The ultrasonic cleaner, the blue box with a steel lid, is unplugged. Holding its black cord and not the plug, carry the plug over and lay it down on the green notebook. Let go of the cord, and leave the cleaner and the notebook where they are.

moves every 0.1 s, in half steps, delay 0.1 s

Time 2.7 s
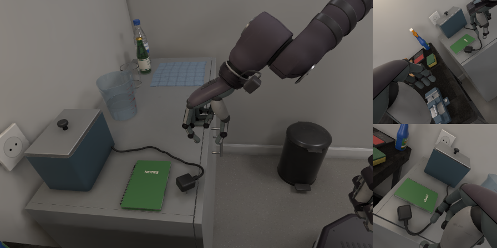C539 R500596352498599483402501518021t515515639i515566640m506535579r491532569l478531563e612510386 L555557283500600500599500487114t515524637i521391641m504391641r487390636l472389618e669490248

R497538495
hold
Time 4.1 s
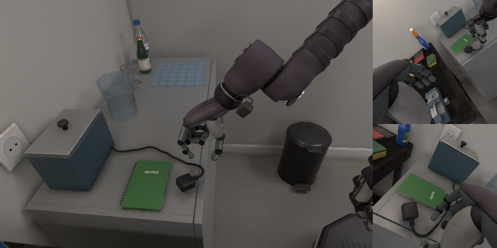C539 R498605350496598483402500519023t515515639i516570640m506535580r491532570l478532563e608513383 L556557283500600500599500487114t515524637i521391641m504391641r487390636l472389618e669490248

R500524498
R499540496i500496500e484518493
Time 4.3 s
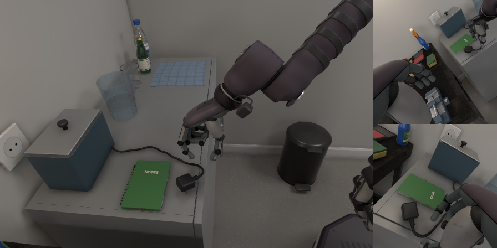C539 R498606350496598483402500519018t515518639i516568640m506535580r491532570l478532563e608514383 L556557283500600500599500487114t515524637i521391641m504391641r487390636l472389618e669490248

R501548496t500503500i500496500e482520492
R501546496t500503500i500496500e483518489
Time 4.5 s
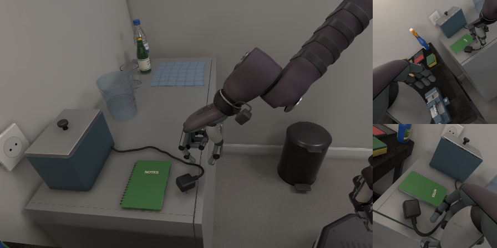C539 R498610349497598483402500519015t515520639i516565640m506535580r491532570l478532563e607515382 L556557283500600500599500487114t515524637i521391641m504391641r487390636l472389618e669490248

R502538498i499496500e487514487
R502520500500500500500t499503500i499496500e492508490
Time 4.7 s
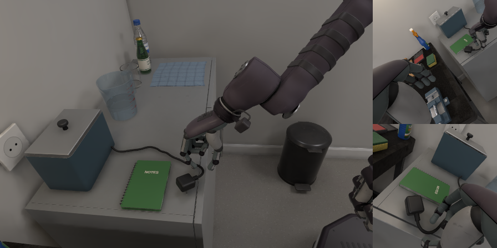C539 R498615349497598483402500519012t516522639i516563640m506535580r491532570l478532563e605517381 L556557283500600500599500487114t515524637i521391641m504391641r487390636l472389618e669490248

Rt500503500i500496500e495504495
R502500500t500504500i500495500
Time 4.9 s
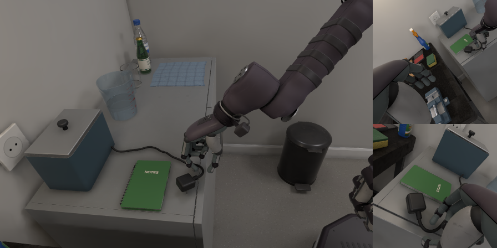C539 R498616349497599483402500519009t515524639i515561640m506535580r491532570l478532563e605517380 L556557283500600500599500487114t515524637i521391641m504391641r487390636l472389618e669490248

Rt500504500i500495500
Rt500504500i500495500
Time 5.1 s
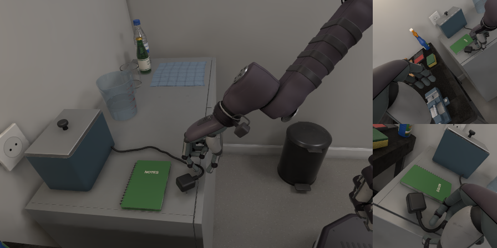C539 R498617349497599483402500519006t515526639i515558641m506535580r491532570l478532563e604517380 L556557283500600500599500487114t515524637i521391641m504391641r487390636l472389618e669490248

Rt500504500i500495500
Rt500504500i500495500
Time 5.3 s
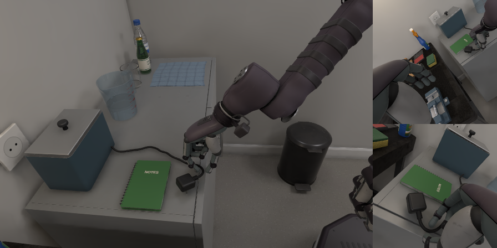C539 R498617349497599483402500519002t515528639i515555641m506535580r491532570l478532563e604517380 L556557283500600500599500487114t515524637i521391641m504391641r487390636l472389618e669490248

Rt500504500i500495500
Rt500504500i500495500
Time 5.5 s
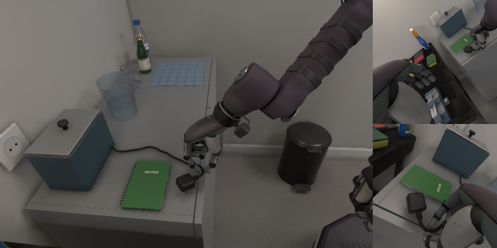C539 R498617349497599483402500519000t515531639i515552641m506535580r491532570l478532563e604517380 L556557283500600500599500487114t515524637i521391641m504391641r487390636l472389618e669490248

Rt500504500i500494500
Rt499505500i500493499
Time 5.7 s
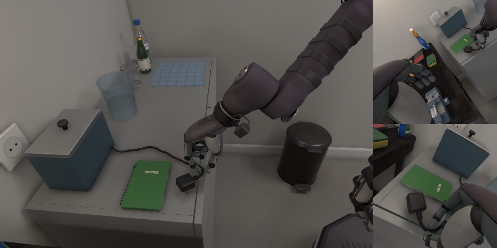C539 R498617349497599483402500519000t515531640i515551641m506535580r491532570l478532563e604517380 L556557283500600500599500487114t515524637i521391641m504391641r487390636l472389618e669490248

Rt500506500i501492499
Rt500506498i501493497
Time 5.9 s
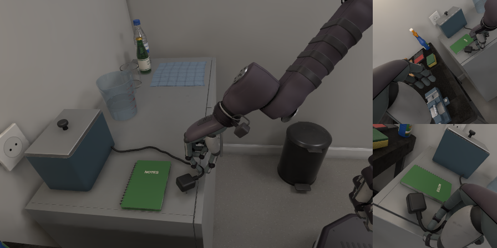C539 R498616349497599483402500519000t515531641i515550642m506535580r491532570l478532563e604517380 L556557283500600500599500487114t515524637i521391641m504391641r487390636l472389618e669490248

Rt501515495i503485493m500500497r500500498l500500498
Rt501523492i504478489m500500496r500500496l500500497
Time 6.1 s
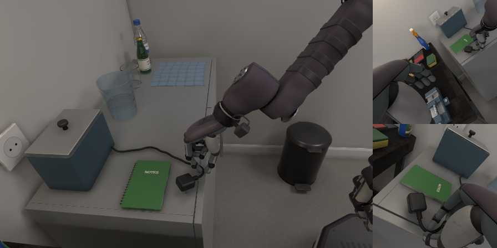C539 R498616349497599483402500519000t515531641i515549642m506535580r491532570l478532563e604517380 L556557283500600500599500487114t515524637i521391641m504391641r487390636l472389618e669490248

Rt501525492i504475488m500500496
Rm500500496r500500496l500501497
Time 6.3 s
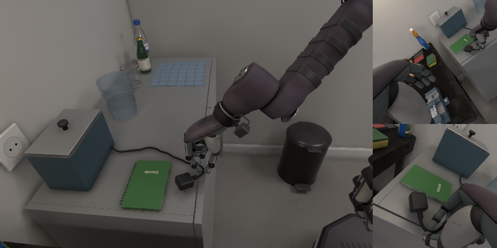C539 R498616349497599483402500519000t515531640i515549642m506535577r491532567l478532561e604517380 L556557283500600500599500487114t515524637i521391641m504391641r487390636l472389618e669490248

Rm500500496r500501496l500501497
Rm500500496l500501497
